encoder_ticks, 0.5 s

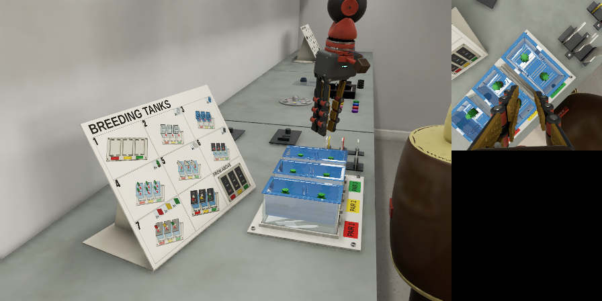R joints -4 -21 40 123 -8 33 56, 373 3 187, 9 -7 -99, -70 -71 -1, 28. Torso joints 277. Base. Camera 315 1013 479, 28 -90 -34, -95 -30 -1
2002,1808,2502,3453,1953,2423,2681,28,277,0,0,2048

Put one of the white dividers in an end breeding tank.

2292,1817,2505,3465,2003,2440,2690,28,277,0,0,2048
